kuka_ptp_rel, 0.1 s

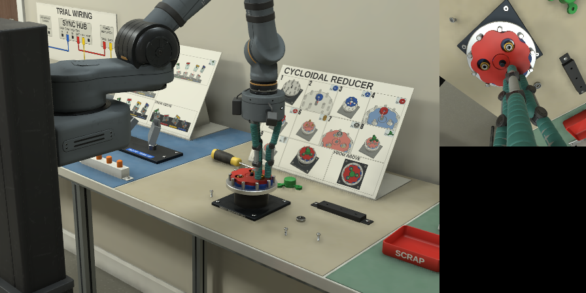R joints 24 -10 41 128 -5 12 -111, 487 -138 93, 0 -1 -100, 100 10 0, 14. Torso joints 891. Base. Camera -650 -1079 655, 69 65 -32, 69 -72 1

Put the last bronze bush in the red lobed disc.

PTP_REL {A1 0.00, A2 0.00, A3 0.06, A4 -0.05, A5 0.01, A6 0.00, A7 -0.01}
GRIP(24.0)
